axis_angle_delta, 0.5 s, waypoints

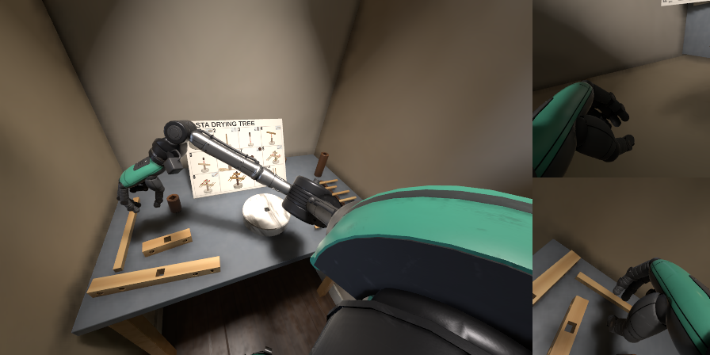R 553 -100 165, 2 6 -100, 40 91 6, 29, tips 15 25 124, 24 69 125, 6 68 125, -10 40 66, -21 39 60. L 521 17 673, 49 59 -64, -68 72 15, 20, tips 15 -30 125, 21 -64 125, 4 -64 125, -12 -65 122, -28 -67 109. Base. Head -45 31. Camera 128 -64 531, 52 -61 -60, -70 -70 10

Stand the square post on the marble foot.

right position: 11.2 5.7 -10.6; rotation: -0.88 0.42 -0.23 3.8; gripper: 2.9; thumb: 0.0 0.0 0.0; index: 0.0 0.0 0.0; middle: 0.0 0.0 0.0; ring: -0.1 0.0 0.0; little: 0.0 0.0 0.0
left position: 0.0 0.0 0.0; gripper: 2.0; thumb: 0.0 0.1 0.0; index: 0.0 -0.1 0.0; middle: 0.0 0.0 0.0; little: 0.0 0.0 0.0
base: 0.0 0.0 0.0
